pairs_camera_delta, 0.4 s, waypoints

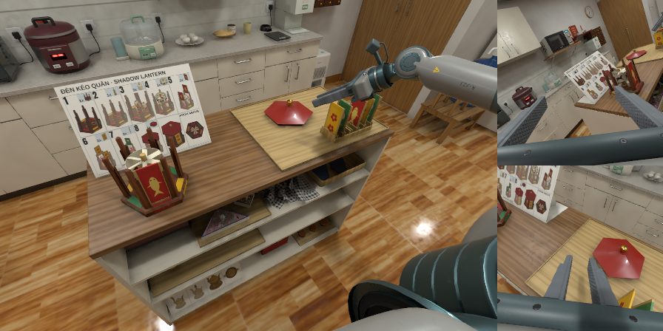R 230 -212 741, -65 12 75, 58 -57 59, 30. L -611 161 249, 24 -63 74, 92 40 5, 128. Base. Head -28 45. Camera 582, 0 -71 -70

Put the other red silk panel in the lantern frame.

R: position x=+160 y=-53 z=+61 rotation rx=+0.1 ry=+14.3 rz=+13.8 | L: position x=+0 y=+0 z=+0 | base forward=+0 left=+0 turn_left=+0.0
